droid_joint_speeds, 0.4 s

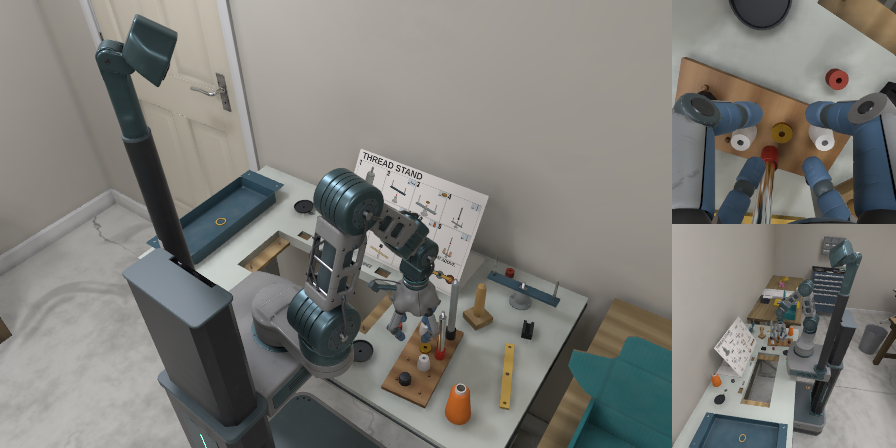R joints 100 -88 10 139 0 31 3, 286 -212 94, 0 1 -100, 97 -24 0, 60, tips 0 -40 158, 40 0 157, 0 40 158, -40 0 157. Torso joints 580. Base. Camera -483 -707 1206, 56 52 -65, 64 -76 -7

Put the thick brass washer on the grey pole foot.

[-0.01, 0.02, 0.06, 0.01, 0.00, -0.07, -0.02, 0.63, 0.000, 0.000, 0.000, 0.000, 0.000, 0.000, 0.000, 0.000, 0.000, 0.000, 0.000, 0.000, 0.000, 0.000, 0.000, 0.000]
